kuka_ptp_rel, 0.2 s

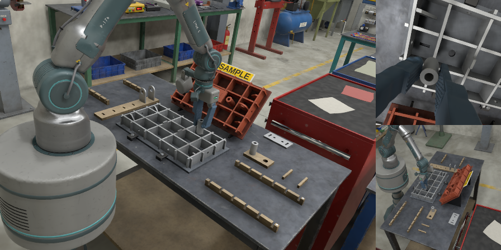R joints 31 29 117 0 34 -16, 441 -249 117, 1 -1 -100, 25 97 -1, 25. Torso joints 255. Base. Camera -545 -656 692, 80 36 -49, 47 -88 12

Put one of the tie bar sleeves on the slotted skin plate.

PTP_REL {A1 -3.48, A2 0.64, A3 3.24, A4 0.01, A5 -3.87, A6 3.47}
GRIP(0.0)
